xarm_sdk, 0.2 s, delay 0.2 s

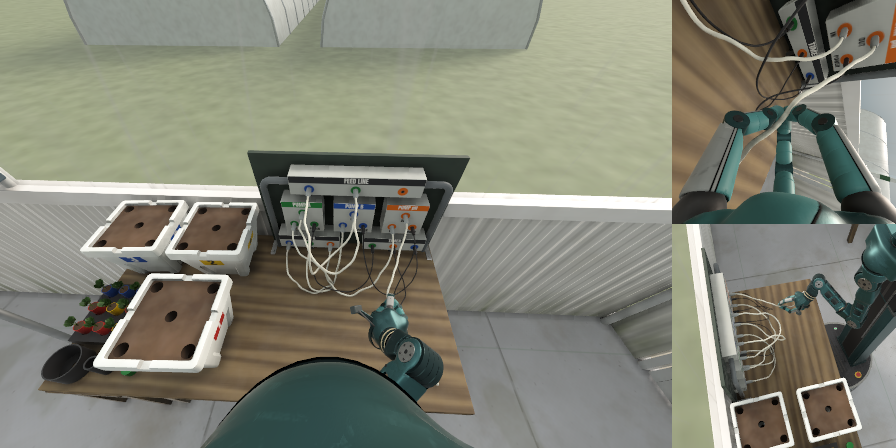R 378 -194 906, 79 -35 -51, 0 -82 57, 0, tips 0 -8 151, 5 3 153, -6 3 153. Base. Camera 110 -8 1555, 67 -7 -74, -10 -100 0
arm.set_servo_cartesian([378.2, -193.6, 906.3, 131.6, -40.4, 36.0])
arm.set_gripper_position(0)
arm.move_thumb(0.0, -7.6, 150.9)
arm.move_index(4.9, 2.8, 152.7)
arm.move_middle(-6.0, 3.5, 153.4)
base.move(0.0, 0.0, 0.0)

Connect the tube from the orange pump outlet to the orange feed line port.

arm.set_servo_cartesian([362.1, -172.1, 869.8, 135.8, -37.7, 32.8])
arm.set_gripper_position(73)
arm.move_thumb(0.0, 5.3, 143.0)
arm.move_index(-16.7, -9.8, 136.3)
arm.move_middle(16.9, -10.3, 136.2)
base.move(-0.1, 0.0, 0.0)
